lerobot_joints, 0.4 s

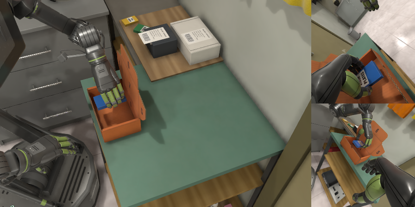R joints -24 69 22 132 99 -58 -33, 324 -247 900, 10 19 -98, 48 85 21, 70, tips 15 4 125, 21 89 126, 4 89 125, -13 90 122, -27 91 109. L joints 35 22 -41 122 41 -90 -2, 410 29 864, 12 7 -99, -50 87 0, 49, tips 16 -13 124, 21 -78 125, 3 -78 125, -13 -77 122, -27 -74 109. Torso joints 371. Base. Camera 699 -680 1728, -11 63 -77, 99 16 -1
{"right_j1.pos": -23.6, "right_j2.pos": 68.8, "right_j3.pos": 21.7, "right_j4.pos": 132.4, "right_j5.pos": 98.6, "right_j6.pos": -57.7, "right_j7.pos": -33.5, "right_grip.pos": 73, "right_thumb_x.pos": 15.2, "right_thumb_y.pos": 4.3, "right_thumb_z.pos": 124.6, "right_index_x.pos": 21.4, "right_index_y.pos": 89.5, "right_index_z.pos": 125.6, "right_middle_x.pos": 3.6, "right_middle_y.pos": 89.0, "right_middle_z.pos": 125.3, "right_ring_x.pos": -12.8, "right_ring_y.pos": 89.8, "right_ring_z.pos": 121.7, "right_little_x.pos": -27.4, "right_little_y.pos": 91.1, "right_little_z.pos": 108.6, "left_j1.pos": 35.3, "left_j2.pos": 21.7, "left_j3.pos": -41.1, "left_j4.pos": 122.1, "left_j5.pos": 41.1, "left_j6.pos": -89.9, "left_j7.pos": -1.9, "left_grip.pos": 51, "left_thumb_x.pos": 15.6, "left_thumb_y.pos": -13.4, "left_thumb_z.pos": 124.2, "left_index_x.pos": 20.6, "left_index_y.pos": -77.8, "left_index_z.pos": 125.0, "left_middle_x.pos": 3.5, "left_middle_y.pos": -77.6, "left_middle_z.pos": 125.2, "left_ring_x.pos": -12.6, "left_ring_y.pos": -77.1, "left_ring_z.pos": 121.8, "left_little_x.pos": -27.3, "left_little_y.pos": -73.6, "left_little_z.pos": 109.1, "t1.pos": 370.5, "forward.pos": 0.0, "left.pos": 0.0, "turn_left.pos": 0.0}

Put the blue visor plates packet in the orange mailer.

{"right_j1.pos": -23.6, "right_j2.pos": 68.7, "right_j3.pos": 21.7, "right_j4.pos": 132.4, "right_j5.pos": 98.6, "right_j6.pos": -57.7, "right_j7.pos": -33.5, "right_grip.pos": 73, "right_thumb_x.pos": 15.3, "right_thumb_y.pos": 5.0, "right_thumb_z.pos": 124.9, "right_index_x.pos": 21.4, "right_index_y.pos": 89.7, "right_index_z.pos": 125.6, "right_middle_x.pos": 3.7, "right_middle_y.pos": 89.1, "right_middle_z.pos": 125.2, "right_ring_x.pos": -12.7, "right_ring_y.pos": 89.5, "right_ring_z.pos": 121.3, "right_little_x.pos": -27.4, "right_little_y.pos": 91.1, "right_little_z.pos": 108.8, "left_j1.pos": 28.2, "left_j2.pos": 23.7, "left_j3.pos": -44.1, "left_j4.pos": 117.3, "left_j5.pos": 36.1, "left_j6.pos": -79.3, "left_j7.pos": -6.0, "left_grip.pos": 36, "left_thumb_x.pos": 15.9, "left_thumb_y.pos": -27.5, "left_thumb_z.pos": 122.4, "left_index_x.pos": 20.5, "left_index_y.pos": -68.7, "left_index_z.pos": 124.0, "left_middle_x.pos": 3.7, "left_middle_y.pos": -72.4, "left_middle_z.pos": 124.2, "left_ring_x.pos": -12.5, "left_ring_y.pos": -75.0, "left_ring_z.pos": 121.6, "left_little_x.pos": -27.3, "left_little_y.pos": -73.5, "left_little_z.pos": 109.0, "t1.pos": 370.5, "forward.pos": 0.0, "left.pos": 0.0, "turn_left.pos": 0.0}
